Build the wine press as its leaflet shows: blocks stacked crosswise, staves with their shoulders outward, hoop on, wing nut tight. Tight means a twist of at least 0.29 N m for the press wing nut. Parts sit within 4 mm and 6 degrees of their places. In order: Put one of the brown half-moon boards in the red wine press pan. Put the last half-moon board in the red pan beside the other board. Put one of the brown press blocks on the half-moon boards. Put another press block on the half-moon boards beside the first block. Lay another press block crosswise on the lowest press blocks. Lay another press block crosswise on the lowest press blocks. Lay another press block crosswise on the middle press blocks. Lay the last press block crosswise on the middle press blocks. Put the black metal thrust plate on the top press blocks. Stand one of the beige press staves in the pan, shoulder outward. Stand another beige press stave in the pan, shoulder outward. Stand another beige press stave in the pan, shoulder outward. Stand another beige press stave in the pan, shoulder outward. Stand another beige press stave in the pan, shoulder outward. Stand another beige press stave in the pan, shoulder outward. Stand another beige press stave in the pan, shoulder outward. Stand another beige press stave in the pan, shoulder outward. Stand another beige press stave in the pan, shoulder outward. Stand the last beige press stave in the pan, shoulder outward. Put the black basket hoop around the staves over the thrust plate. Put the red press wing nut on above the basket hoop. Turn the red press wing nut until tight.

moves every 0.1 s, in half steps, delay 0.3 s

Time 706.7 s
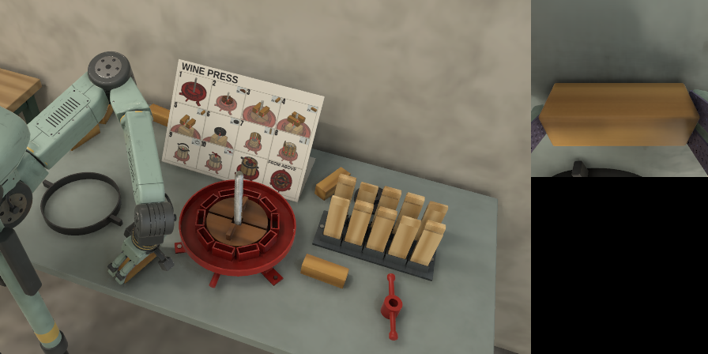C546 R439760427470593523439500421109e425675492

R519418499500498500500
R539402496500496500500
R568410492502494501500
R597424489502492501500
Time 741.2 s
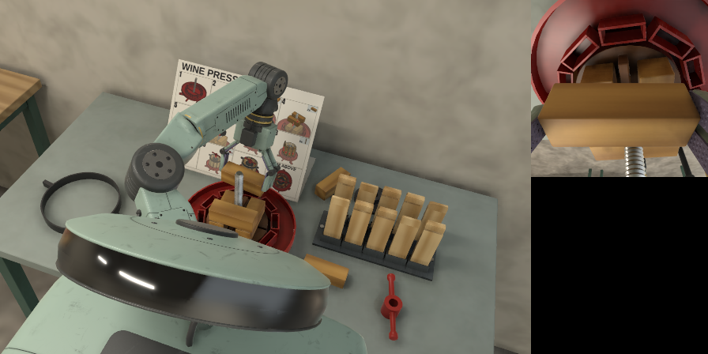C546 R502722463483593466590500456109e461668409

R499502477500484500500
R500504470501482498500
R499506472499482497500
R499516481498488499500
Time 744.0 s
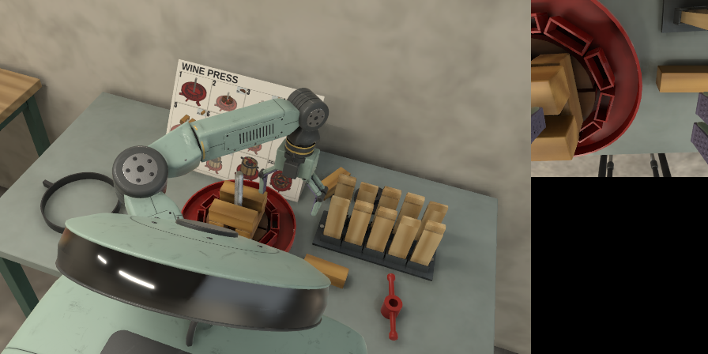C546 R531722443494599487593501462120e456666406

R564590441510500494500e526530523
R550580450507502495500e523526520
R536560463506502497500e521520516
R519532483504500497500
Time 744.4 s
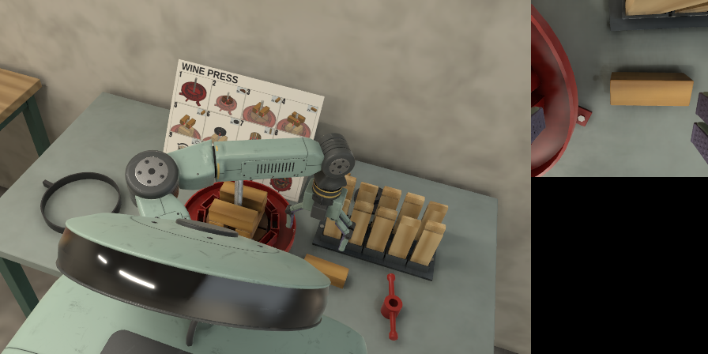C546 R547738430498600496593501463120e460674411

hold
hold
hold
hold
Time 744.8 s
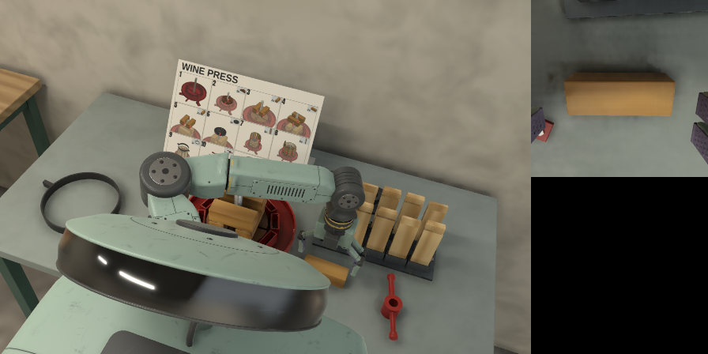C546 R554748424499600500593501463120e465678415

R500528500
R500554500
R498564499
R498552499
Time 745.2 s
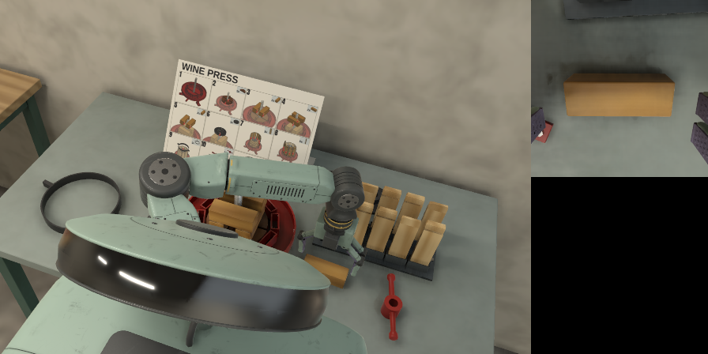C546 R554748424499600500593500463120e465678415

R498536499
R500522500501500498460
R502508501500500500460
R500502500500500500460
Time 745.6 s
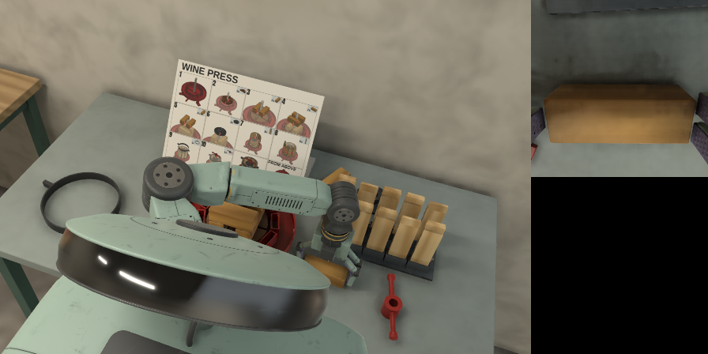C546 R553760424499600499593501463120e465683416

R500500500500500500460
R500500500500500500460
R500500500500500500490
R500500500500500500490
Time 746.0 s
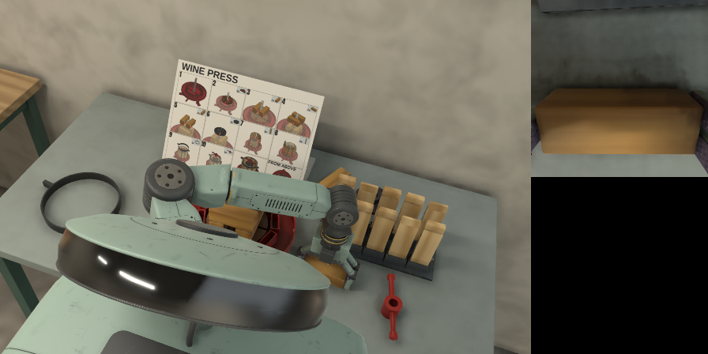C546 R554762424500600500593500463109e466685417

R500500500500500500490
R500496500
R500470500
R497438501
